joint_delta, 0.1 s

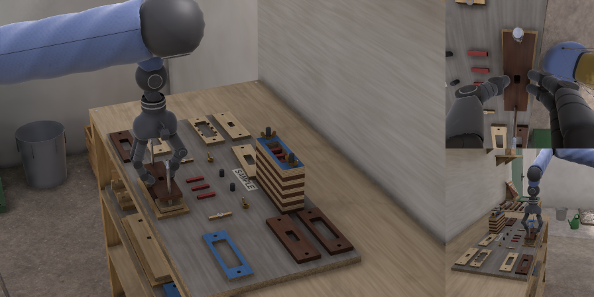R joints 107 33 -117 124 -67 2 -1, 607 -124 94, 0 1 -100, -100 2 0, 33, tips 0 -31 177, 15 25 179, -15 25 178. Torso joints 737. Base. Camera 200 -1721 1025, 30 83 -47, 93 -36 -3

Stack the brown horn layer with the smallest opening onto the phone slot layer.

R486499496497505483498485t500529489i500478492m500478492 B500500500
